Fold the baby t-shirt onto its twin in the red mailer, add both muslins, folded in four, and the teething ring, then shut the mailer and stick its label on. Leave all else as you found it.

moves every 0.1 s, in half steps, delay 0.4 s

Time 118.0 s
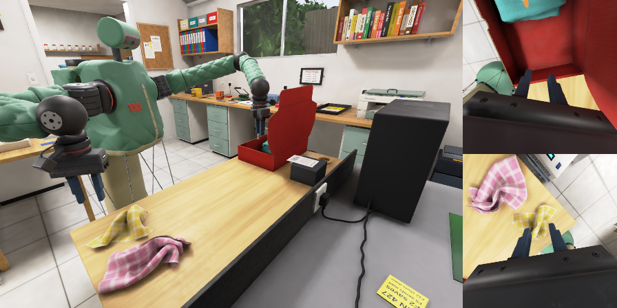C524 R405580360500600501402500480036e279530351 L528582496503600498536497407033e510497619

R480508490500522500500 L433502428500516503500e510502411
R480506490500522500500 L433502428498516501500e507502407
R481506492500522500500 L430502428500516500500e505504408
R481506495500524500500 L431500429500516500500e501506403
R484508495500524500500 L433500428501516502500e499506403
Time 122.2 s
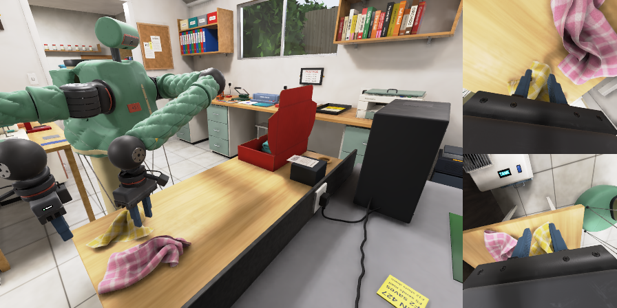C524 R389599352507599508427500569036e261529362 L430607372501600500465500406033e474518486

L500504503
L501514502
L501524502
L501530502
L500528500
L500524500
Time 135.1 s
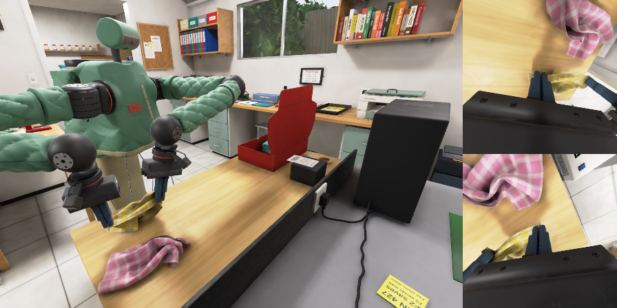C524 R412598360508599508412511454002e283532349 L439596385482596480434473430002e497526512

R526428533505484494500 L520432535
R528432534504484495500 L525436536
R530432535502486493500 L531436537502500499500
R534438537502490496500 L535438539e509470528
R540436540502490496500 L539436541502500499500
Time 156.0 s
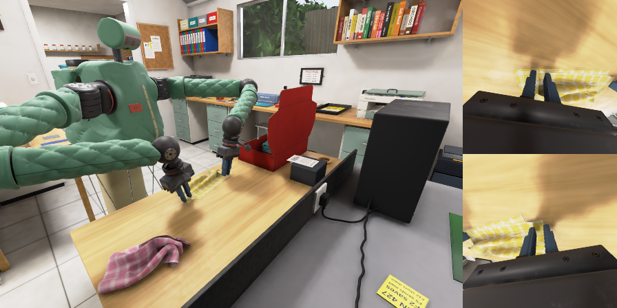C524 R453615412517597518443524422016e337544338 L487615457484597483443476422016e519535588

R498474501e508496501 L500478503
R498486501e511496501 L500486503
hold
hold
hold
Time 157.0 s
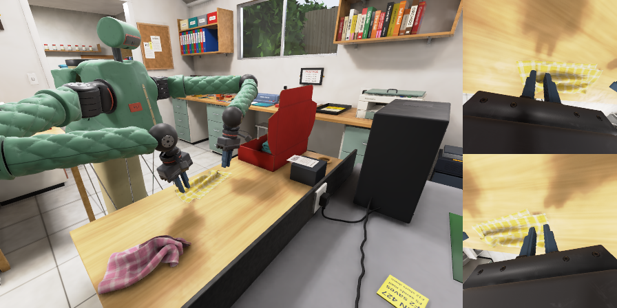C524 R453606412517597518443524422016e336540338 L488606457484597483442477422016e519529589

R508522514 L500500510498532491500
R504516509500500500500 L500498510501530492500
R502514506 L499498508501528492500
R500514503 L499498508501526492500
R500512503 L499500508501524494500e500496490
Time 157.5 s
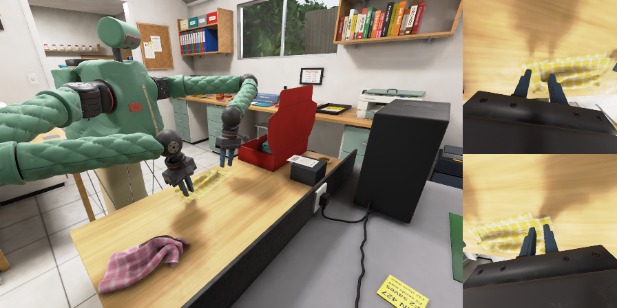C524 R455612415517597518443524422016e340542338 L488606459486598486425480437034e519528589

R500508503e510502500 L500498510501524494500
R500506503e510498500 L500498507501522494500
R501502502e511502501 L500496507501518494500
R498504501e508508501 L498502507502514496500
hold
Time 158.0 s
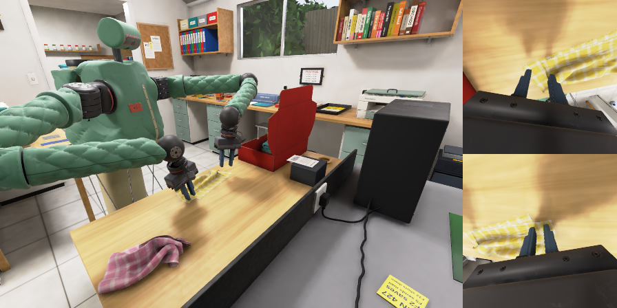C524 R456616415517597518443524422016e342545338 L488607461490599490411486457034e519527588

hold
hold
R495500504 L500498503500504500500
R490500507 L500498503499510498500
R484500512 L499498506500516497500
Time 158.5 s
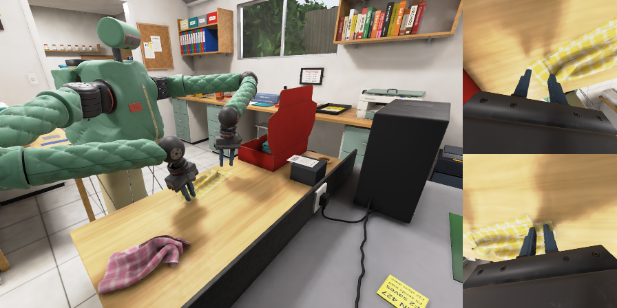C524 R456617415517597518443524422015e342544338 L488607462492599492406490468034e519525587

R479500516 L499498506502520496500
R476500518 L499498506502520496500
R477500520 L499498506502520496500
R479500519 L500498507502522496500
R479500519 L500500507502522496500
R478500517 L499500506502520496500
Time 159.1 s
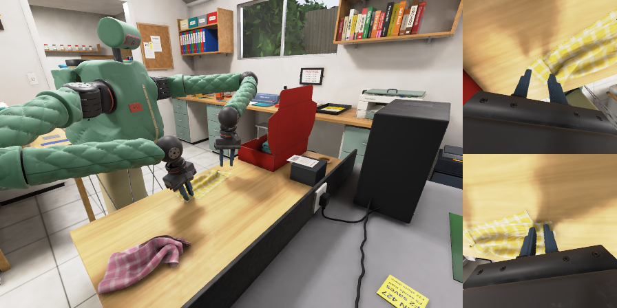C524 R454617417517597518443524422016e341544338 L488607462493600493403491478034e519525587

R478500517 L499498506502522496500
R478500517 L499498506501522494500
R478500517 L498498507499520496500
R481500515 L499498506500516497500
R487500513 L501498504502512499500
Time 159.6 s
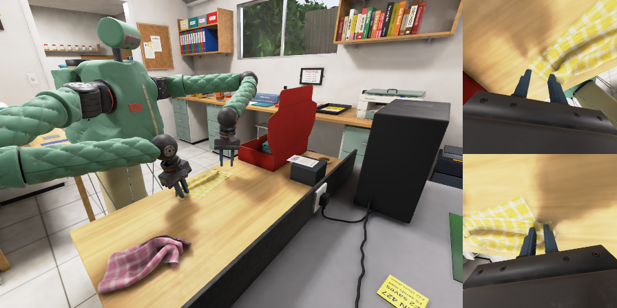C524 R448617421517597518443524422016e338545338 L489607463495600496400495497034e519525586

R493500508 L500498503
R496500505
hold
hold
R500494503498502501500 L498498501499504498500
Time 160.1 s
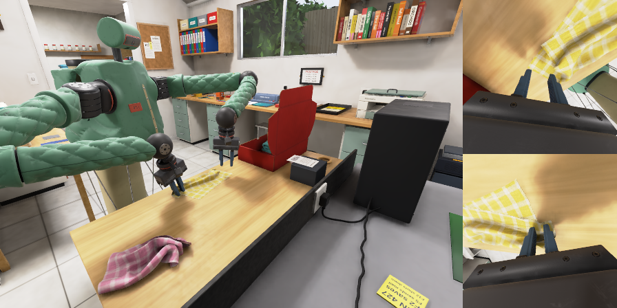C524 R444617424517597518443524422016e336545338 L489608464498600498401498514034e519524585

R500486503500504503500 L500498503500510497500
R502476503498508504500 L498500504502516499500
R504468502496510505500 L499500506502518499500e499498486
R505466504496510505500 L499500506503520498500
R502466503496510505500 L499498506502520496500
R501472502496510505500 L498500504500518497500
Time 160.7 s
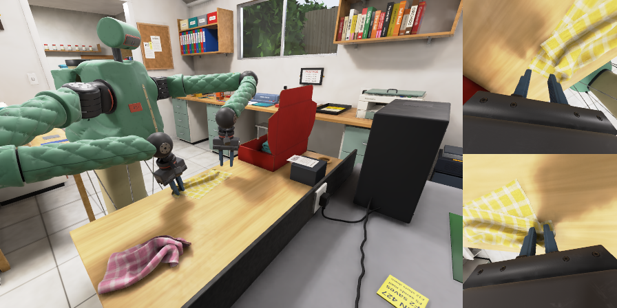C524 R444616424516597517442523422016e337545338 L489608464498600498402499518034e519524585

R501478502498508504500 L500500503502512499500
L500500503500506500500
R500494503 L500498503500502500500
hold
hold
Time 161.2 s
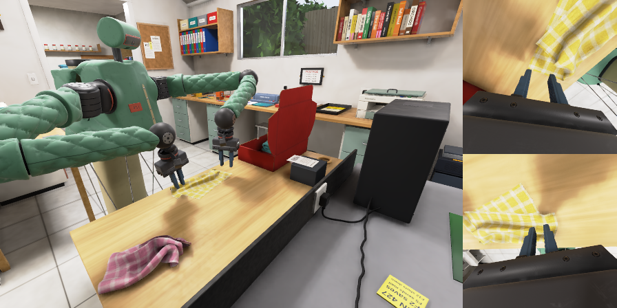C524 R445609424513598513434518427016e341543338 L489608465500600500406500534034e518522584

R503498500498506501518
R507498500500514503500
R512498499501524504500e520498500 L500498503500502500500
R515498496499530506500
R515496496499532506500 L498496501500504500500
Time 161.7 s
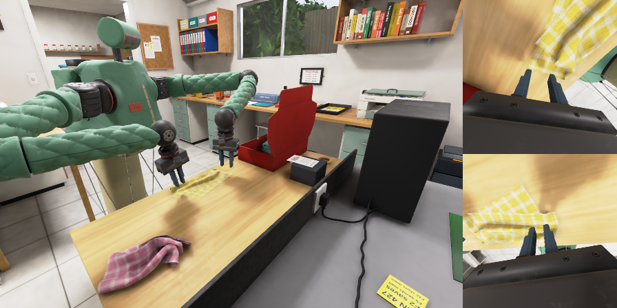C524 R445607424512598513432518429016e341542338 L489609465500600501407500537034e518523584

R515496496499534506500 L500496500
R515496496499534506500
R516496498498534507500 L500498503500502500500
R515496496498532507500 L500500503500504500500
R514498499498532504500
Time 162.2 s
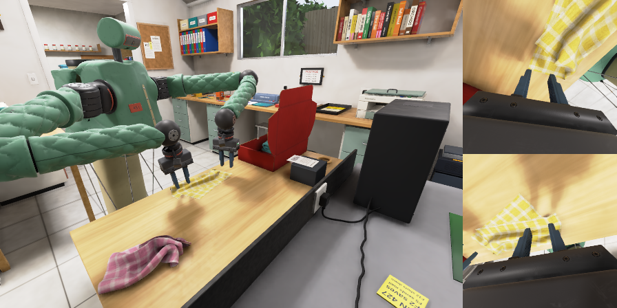C524 R448608423510599510418514444034e346542338 L489609465500600501408500538034e518523584

R513498497498534504500 L500498503499502498500
R513496497499534506500 L500498503499502498500
R513496497499532506500e524498502 L501498502500504500500
R513498497499532506500 L500500500
R513498497499534506500 L498500501500502500500
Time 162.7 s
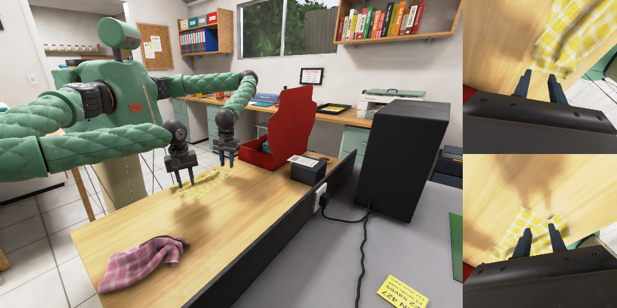C524 R452608422508600506405509472034e351543339 L489609465500600501408500540034e519523583

R513500497498534504500 L500500503500502500500
R513502497498534504500 L501500502498504501500
R513506497498532504500 L501504502498504501500
R514510499497532502500 L500506503500504500500
R514514499497532502500 L500508503499504498500
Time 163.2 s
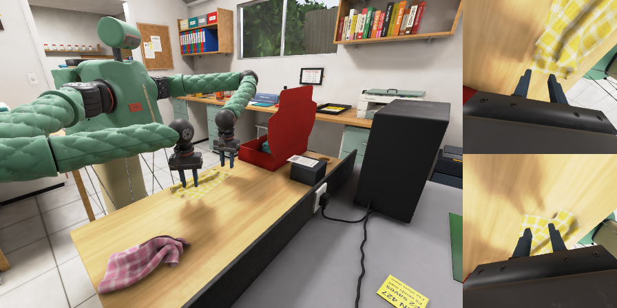C524 R456608421504600504400504502034e356543339 L489610465500600501409500542034e519523583

R510516500497534502500 L498510501499504498500
R507516500497532502500 L500510503500504500500
R503514500498522501500e516508505 L498510501
R501512502498512501500e511504501 L498510501500502500500
R500510503 L498510501
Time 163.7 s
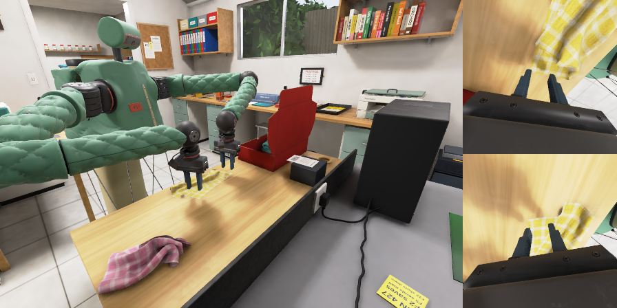C524 R460610420502600501405501531034e361545340 L490611465500600500411500546034e519524583

R500512503500500500500 L500510503
R498512501 L500514503
R498512501 L500514503
R498510501 L500510503
R500506503 L500506503
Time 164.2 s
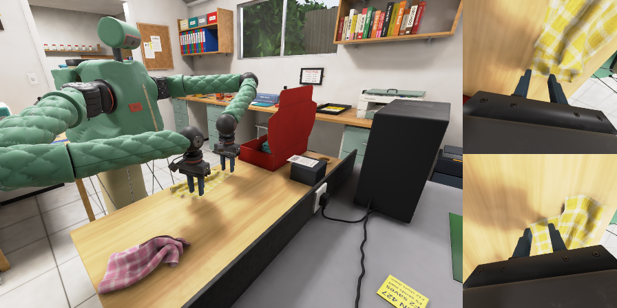C524 R461615419500600500412500548034e364546341 L490615464500600500412500548034e519526583

hold
R497500502
hold
R498500501
R500500503500500500497 L498500501500500500497
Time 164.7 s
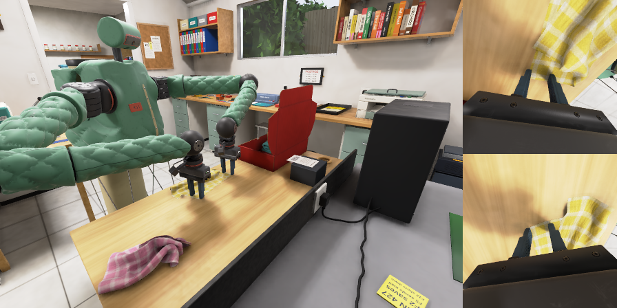C524 R461618419500600500412500547034e364548341 L490618464500600500412500548034e519528583

hold
R498500501
L498500504
R498500501500500500497 L498500504500500500497
hold
R498500501500500500497 L500500503500500500497
hold
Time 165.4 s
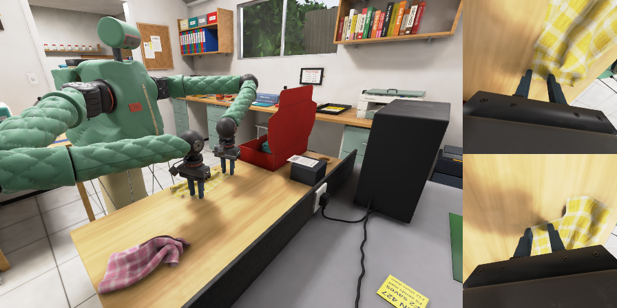C524 R461618419500600500412500547031e364548341 L490618464500600500412500548031e519528582

R500500503500500500497 L500500503500500500497
hold
R498500501498500501497 L500500503500500500497
hold
R498500501500500500497 L500500503500500500497
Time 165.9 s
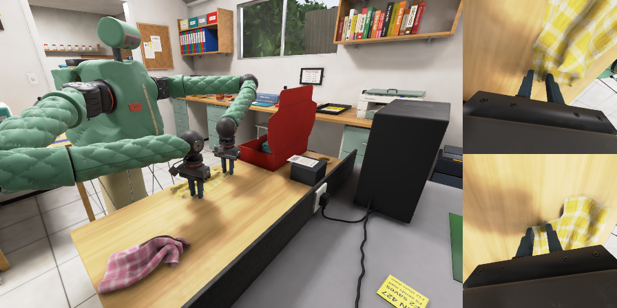C524 R461618419500600500412500547025e363548341 L490618465500600500412500548025e519528583

hold
R498500501500500500497 L498500501500500500497
hold
R500500503500500500497 L500500503500500500497
hold
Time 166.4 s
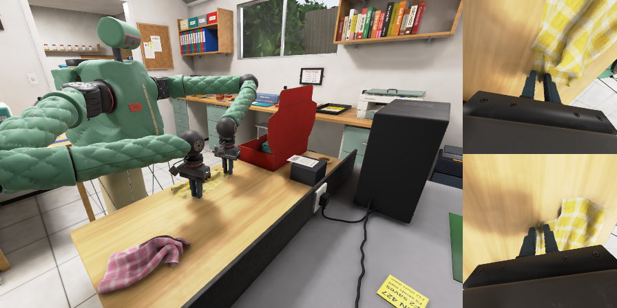C524 R461618419500600500412500547016e364548341 L490618465500600500412500548017e519528583

R498500501499500498497 L500500503500498500497
hold
R498500501500500500497 L498500504499500498497
hold
hold
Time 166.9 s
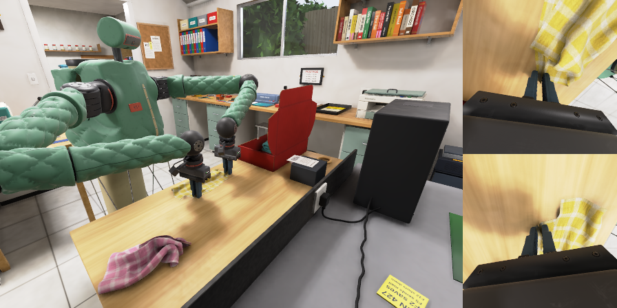C524 R461618419500600500412500547011e364548341 L490618464500600500412500548011e519529583

hold
hold
R500500503498500501508
hold
hold
hold
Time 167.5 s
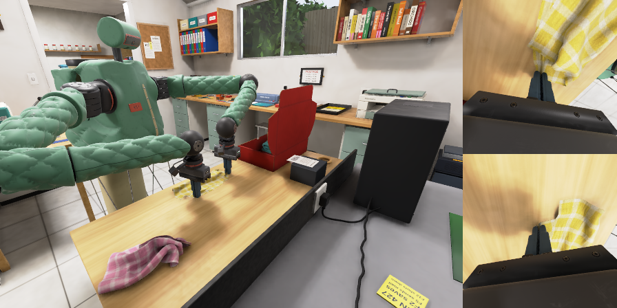C524 R461618419500600500412500547002e363548341 L490618465501600500412500548002e519529583

L498500501
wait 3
R495484504500502500504 L498484504500500500497e499492496
R494464505e502488499 L498466504500502500500e498482497
R491440504500504500500e498476497 L495442504500504500500e497472500
R491422504e496470495 L494424502500504500504
R488422501500504500500e495476496 L493422500500504500500
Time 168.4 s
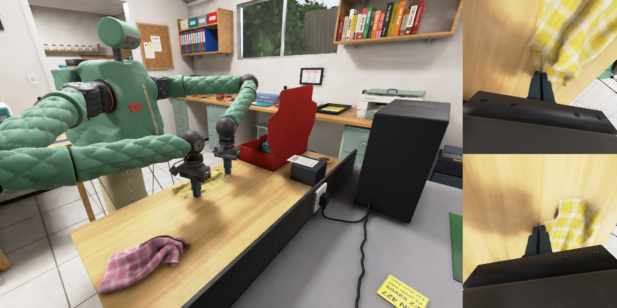C524 R461618419500600500412500547002e364548341 L490618464501600500412500548002e519529583

R492420499500506500500e499474498 L495422496500506500500
R492420493500508500500 L497420490500508500500
R493420488500508500500 L498420484500508500500
R493420480500508500500 L500420477500508500500
R494420479500508500500 L501420472500508500500e495468474
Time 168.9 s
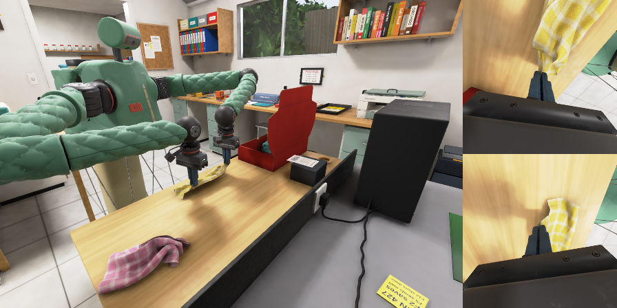C524 R459604419500600500413500550002e362542340 L489604465501600500413500550002e518519584

R493426478500508500500 L503426470500508500500e493470465
R493428475498508501500 L503426465500508500500e494472462
R495430471498508501500 L506432462500508500500e493478458
R501434469500508500500 L510436460500508500500e493480458
R504434462500508500500 L512436453500508500500e492482453
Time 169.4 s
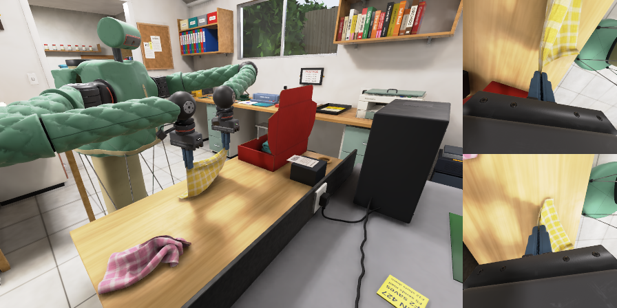C524 R458584415500600500417500556002e357535339 L489584460501600500417500556002e517510581

R506438455500508500500 L516436448500506500500e490482444
R511440451500508500500 L519440443500508500500e489486440
R514446449500508500500 L524448439499508498500e488490439
R520458447497508500500 L528460438499508498500e489500436
R523472447497506500500 L531472441499506498500e489506436
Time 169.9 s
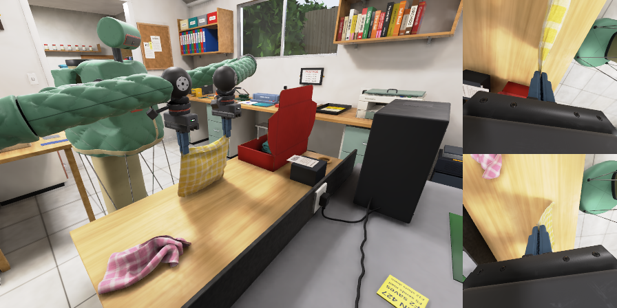C524 R457566407500600500421500562002e353529339 L491567448500600501421500562002e515501572

R531484449500504500500 L537484444498506501500e489510436
R536494448500504500500 L542494443
R541500446 L545500443499502498500
R544502446 L544504446
R540502454499502498500 L540502454499502498500
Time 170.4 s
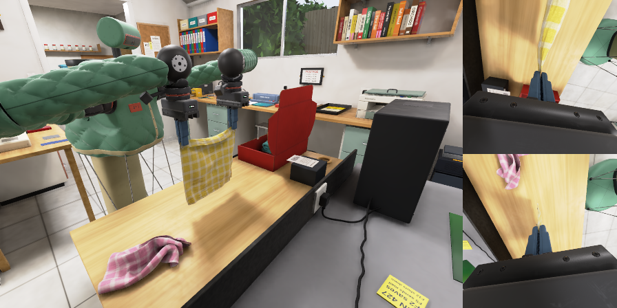C524 R462555392500600500425500567002e351525338 L498555432500600501425500567002e511497558

R530502467e522500503 L529502465
R515500486 L513498485
R503496498
L501496504
hold
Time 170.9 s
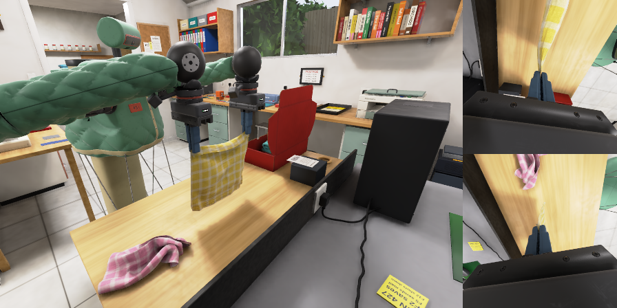C524 R473555378500600501427499568002e355526339 L509556417500600501427499568002e508500544

hold
hold
hold
hold
hold
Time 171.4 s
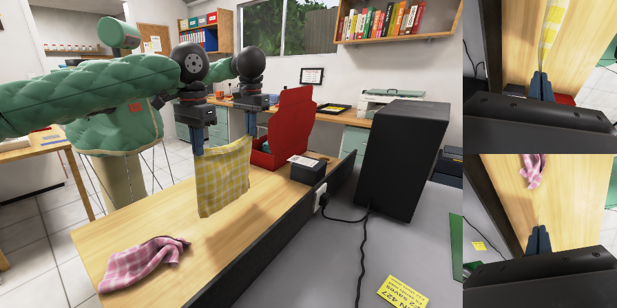C524 R474556375500600500427500569002e356525339 L511556415500600500427500569002e508501542

hold
hold
hold
hold
hold
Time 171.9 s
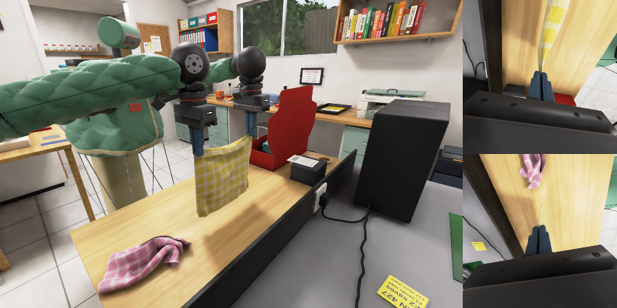C524 R475556375500600500427500569002e356525339 L511556415500600500427500569002e508501542

hold
hold
hold
hold
hold
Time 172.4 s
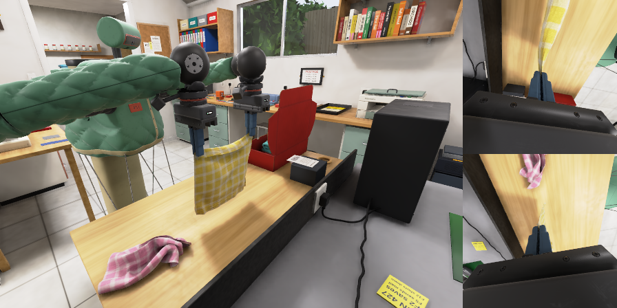C524 R475556375500600500427500569002e356525339 L512556414500600500427500569002e508501542

hold
hold
hold
hold
hold
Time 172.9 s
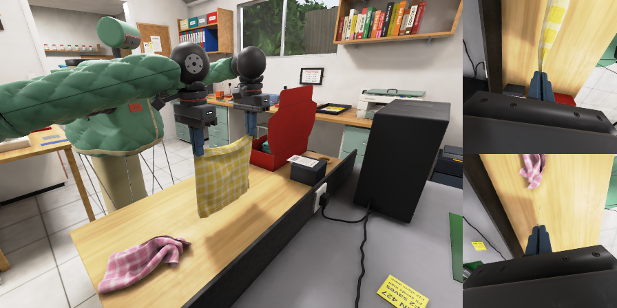C524 R475556375500600500427500569002e356525339 L511556415500600500427500569002e508501542

hold
hold
hold
hold
hold
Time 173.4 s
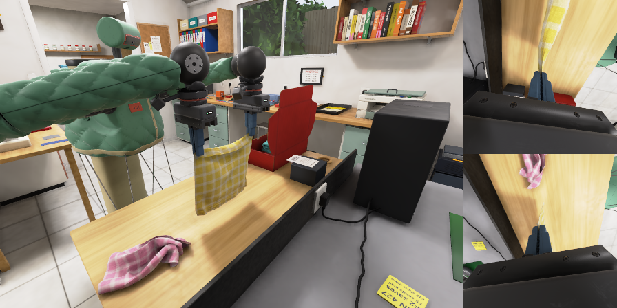C524 R475556375500600500427500569002e356525339 L511556415500600500427500569002e508501542

hold
R500510503 L498512501
R500526503 L498528501e498522481
R500544503 L501546502e501530484
R500554503 L500554503e502536483
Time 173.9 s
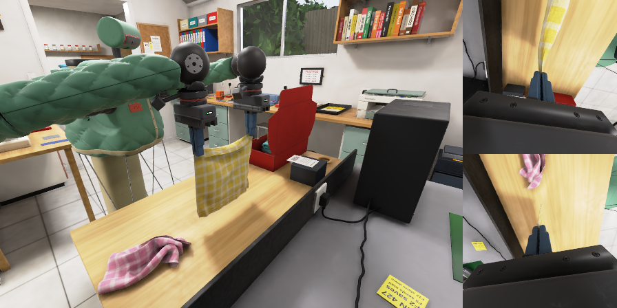C524 R475556375500600500427500569002e356525339 L512556415500600500427500569002e508501542

R492556509 L493556510e506540491
R483554518 L483552518e507538500
R472546526 L473548528e509532508
R464544535 L464548535
R459542539 L459542539
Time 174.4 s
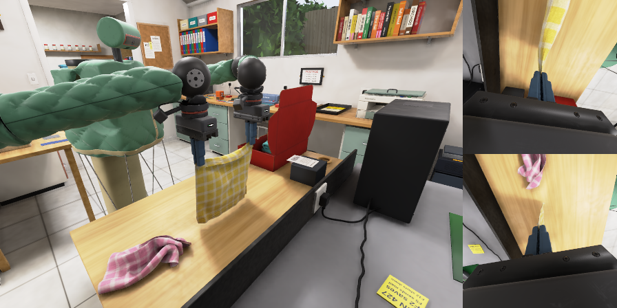C524 R475564375500600500427500569002e355528339 L512565414500600500427500569002e509505542

R459540539 L459538539
R459538539 L459536539
R459534539 L460534540e508522517
R457530543 L457532543e507518515
R456528544 L454528542e506514518
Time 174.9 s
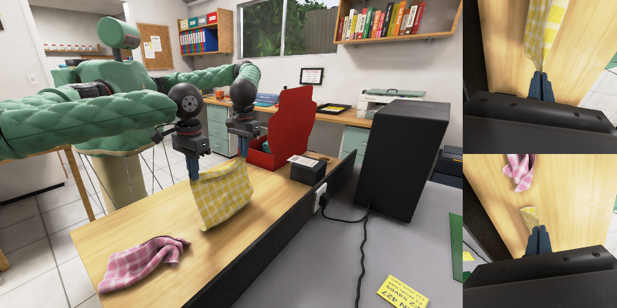C524 R468578382500600500427500569002e349533338 L505578421501600500427501569002e512510548

R456524544 L454526545
R454522542 L454522542
R454522542 L454522542
R456520544e487506500 L456520544
R456518544e490500500 L454518545
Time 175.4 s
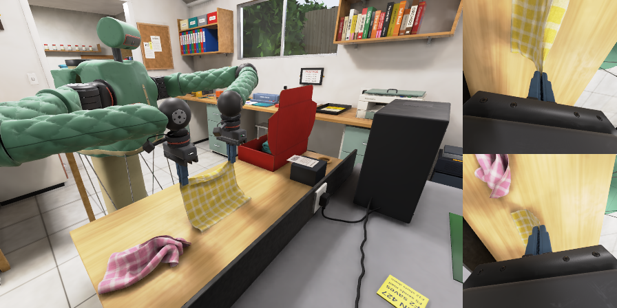C524 R457588392500600500427500569002e343536338 L494588431501600500427500569002e514513555

R452518546 L452518546
R451516545 L452518546e503510513
R454512545 L454512542
R461508538 L461508538
R471504527 L473506528
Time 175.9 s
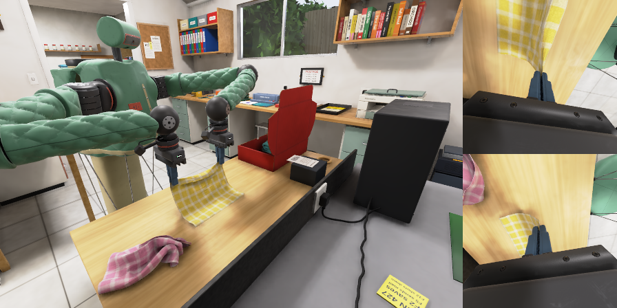C524 R445594403500600500427500569002e338536338 L482594442501600500427501569002e516515562

R485502517 L485502517
hold
hold
R498496501
hold
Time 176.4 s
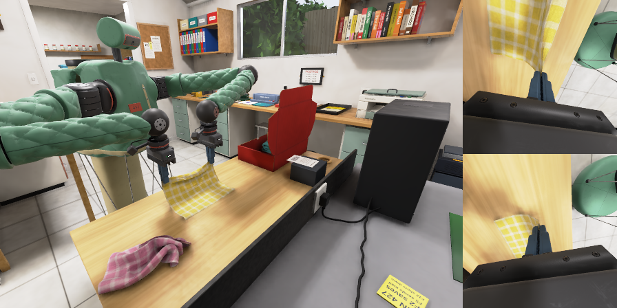C524 R435598413500600500427500569002e334538338 L472598452501600500427500569002e517516567

hold
hold
R508486497 L505486496
R516474488 L513474487
R524460479 L524460479
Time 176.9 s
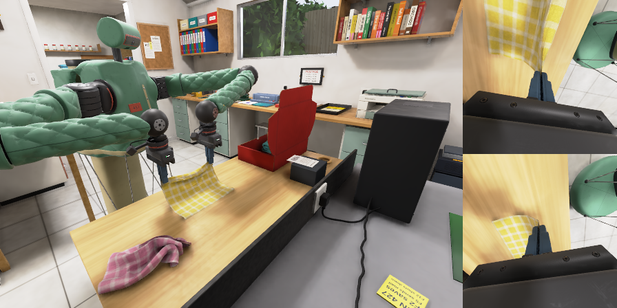C524 R434598413500600500427500569002e334538338 L472598452500600500427500569002e517516567

R529452473 L531452471
R534448469 L534450469e494480479
R536450468 L536450468
R536452468 L536450468
R537452466 L537452466
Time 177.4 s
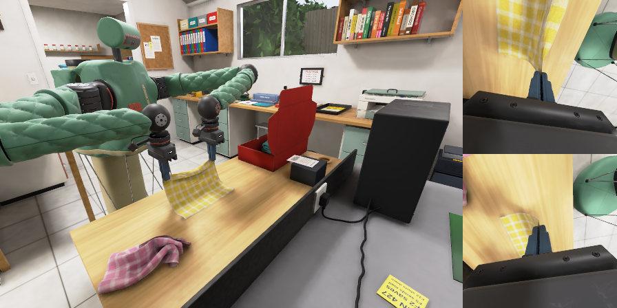C524 R438593410500600500427500569002e335537338 L475593449500600500427500569002e516515566

R539454465 L537454466
R539454465e531488501 L539454465
R540452464e533488500 L540454464
R542452463e530490503 L542454463
R542456463e535490503 L542458463
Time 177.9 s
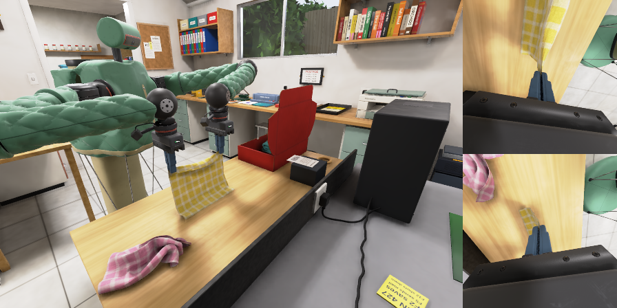C524 R448580400500600500427500568002e339534338 L485581440500600501427500569002e515509562

R544460462 L542458460
R542468463 L541466461e488496454
R542474463 L542474463e488498454
R544480462 L544482462
R546484458 L547486459
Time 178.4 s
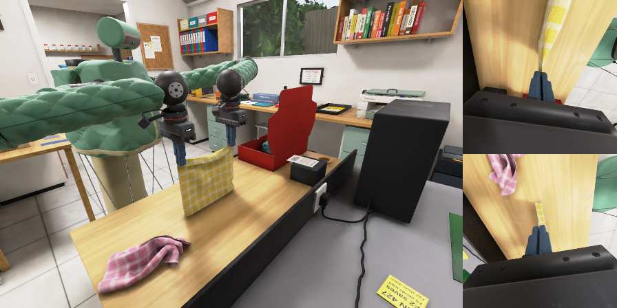C524 R459569390500600500427500568002e345530338 L496570429500600501427500569002e513505555

R549488455 L549488455
R549490455 L549490455
R547490459 L544490459e481512439
R540490467 L539492465e481512446
R524492479 L526492478e486514458
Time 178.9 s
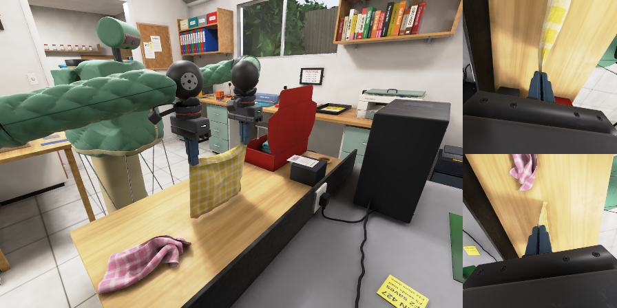C524 R471564379500600500427500568002e352529338 L508565418500600501427500569002e510504546

R511496491 L512496493e491514469
R493504508 L492504509
R477512523 L475514524
R464520535 L464522535
R459522542 L460522540
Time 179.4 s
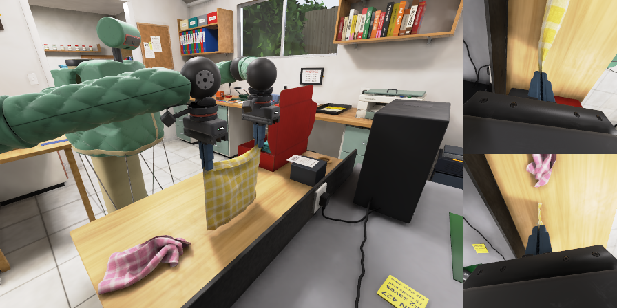C524 R481563369500600500427500569002e360528339 L518563408500600500427500569002e506505536

R458520540 L458520540e509512518
R462514536e487502500 L462514536
R464510535 L464510535
R464508535 L464510535
R462508536 L462508536
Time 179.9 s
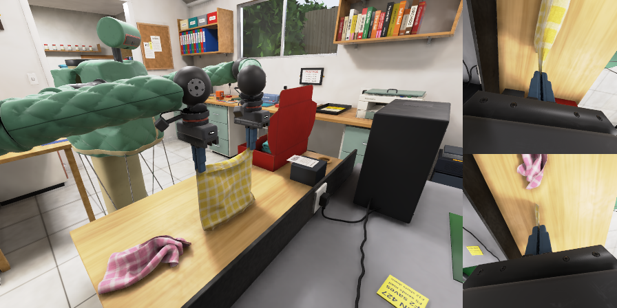C524 R474568376501600500427501568002e355530339 L511568415501600500427501569002e509507542

R464506535 L462506536
R469504531 L469504531
R477500523 L479502521
R487500513 L489500511e500504493
L495498506
